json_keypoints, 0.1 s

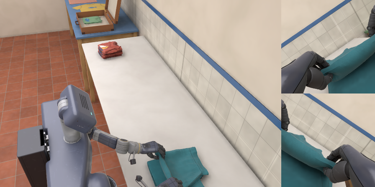R 462 -123 93, 55 16 -82, 82 9 57, 4, tips 17 43 122, 21 62 125, 4 61 125, -13 56 122, -27 58 110. L 468 66 92, 54 -19 -82, -81 13 -57, 3, tips 16 -42 122, 20 -61 125, 4 -61 125, -12 -60 121, -27 -58 109. Base. Camera 44 -695 1226, 28 73 -62, 94 -35 1
{"right": {"points": [395.6, -142.2, 191.4, 452.1, -123.7, 86.5, 471.4, -121.6, 100.0], "thumb": [17.1, 42.7, 121.9], "index": [20.8, 61.9, 125.4], "middle": [4.0, 60.8, 125.4], "ring": [-13.0, 56.1, 121.6], "little": [-27.3, 57.5, 109.5]}, "left": {"points": [403.2, 88.6, 190.8, 458.5, 67.7, 85.7, 477.5, 64.7, 98.9], "thumb": [16.1, -42.5, 121.7], "index": [20.2, -60.7, 125.1], "middle": [4.4, -60.8, 124.8], "ring": [-12.5, -59.7, 120.5], "little": [-27.3, -57.9, 109.0]}, "base": [0.0, 0.0, 0.000]}

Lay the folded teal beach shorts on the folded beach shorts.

{"right": {"points": [383.7, -142.2, 184.1, 443.4, -123.5, 81.2, 459.6, -121.7, 92.8], "thumb": [17.9, 60.2, 114.0], "index": [20.0, 48.2, 120.6], "middle": [4.6, 54.0, 122.7], "ring": [-12.9, 55.7, 121.5], "little": [-27.2, 57.5, 109.6]}, "left": {"points": [390.7, 89.5, 182.9, 449.0, 68.2, 79.7, 465.1, 65.7, 91.3], "thumb": [17.4, -58.8, 114.6], "index": [20.7, -47.9, 120.8], "middle": [4.8, -55.0, 122.6], "ring": [-12.5, -59.1, 120.3], "little": [-27.6, -58.1, 108.9]}, "base": [0.0, 0.1, 0.000]}
